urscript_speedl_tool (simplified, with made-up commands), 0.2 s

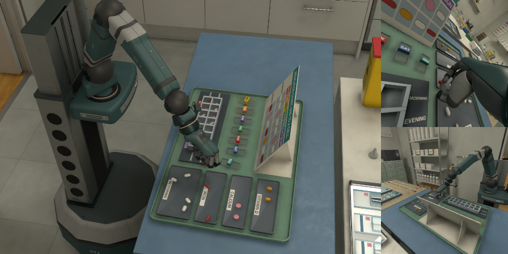R 12 1241 1075, -2 100 -9, 73 -4 -68, 0, tips 18 34 106, 19 53 108, 7 44 65. Base. Camera 1275, -2 70 71, 100 3 0

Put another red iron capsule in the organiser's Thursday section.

speedl(in_tool([0.021, -0.193, -0.012, -0.11, -0.11, -0.14]), a=5)
rq_move(255)
set_thumb([0.000, 0.000, 0.000])
set_index([0.000, 0.000, 0.000])
set_middle([0.000, 0.000, 0.000])
set_base([0.000, 0.000, 0.00])
